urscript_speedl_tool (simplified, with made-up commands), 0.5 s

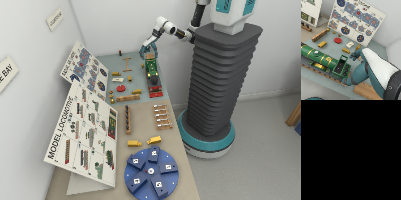R -48 568 1057, 4 97 -24, -99 1 -12, 74, tips 15 2 124, 24 91 125, 6 91 125, -10 40 66, -22 39 60. Base. Camera 1553, -5 67 74, 100 8 0

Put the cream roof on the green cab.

speedl(in_tool([0.034, 0.026, -0.106, 0.07, -0.07, -0.19]), a=5)
rq_move(56)
set_thumb([0.000, 0.000, 0.000])
set_index([0.000, 0.000, 0.000])
set_middle([0.000, 0.000, 0.000])
set_ring([0.000, 0.000, 0.000])
set_little([0.000, 0.000, 0.000])
set_base([0.000, 0.000, 0.000])
